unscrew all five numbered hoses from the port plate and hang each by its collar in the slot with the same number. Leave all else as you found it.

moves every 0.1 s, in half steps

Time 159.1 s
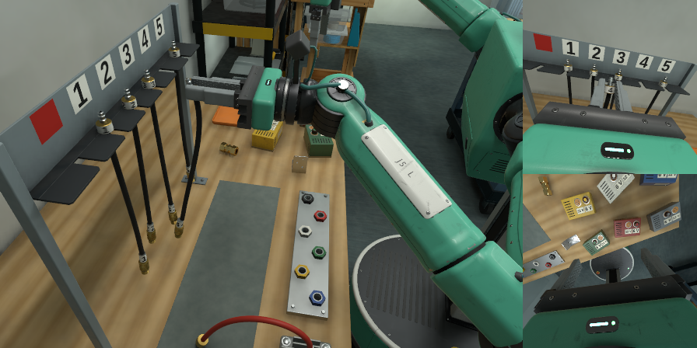C541 R543588499500600500535500594110e612548561 L474564375401497517517500599018e578599295

L494490587e417556568
L492494587500500504500
L493494580500500504500
L498496552
L501496517
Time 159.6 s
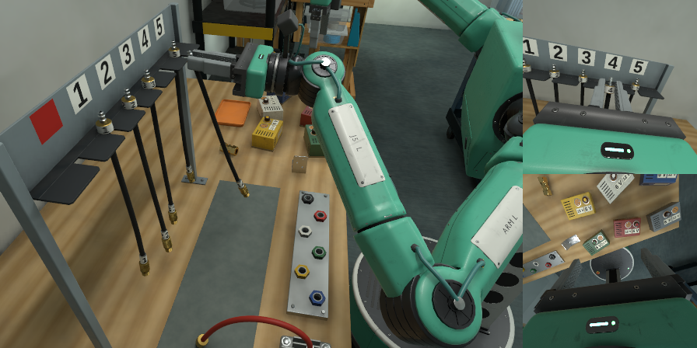C541 R543589500500600500535500594110e612548561 L471562396402493516516500599018e560610313

L504496500501502502500
hold
hold
hold
hold
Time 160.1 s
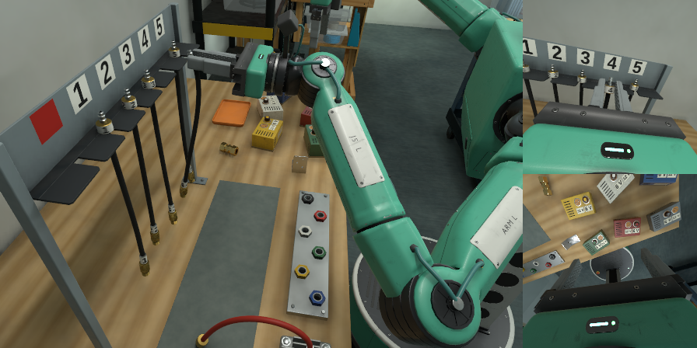C541 R543588499500600500535500594110e612548561 L472562396402492517517500599018e560610312

hold
hold
L484496508500498500500
L465494514499498498500
L458496515
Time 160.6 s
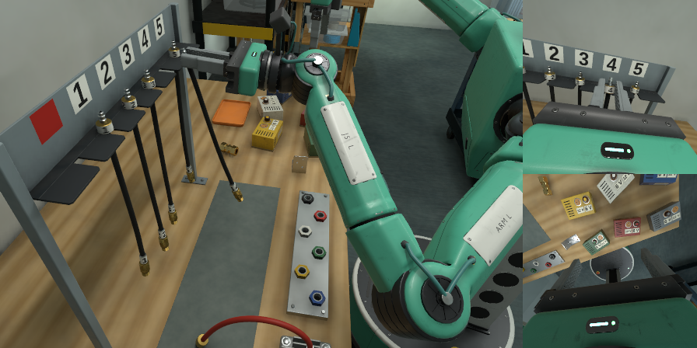C541 R544588499500600500535500594110e612548561 L469562397402493516516500599018e557611316

L459498512
L460498508
L463500506e482500524
L476506505
L491512504
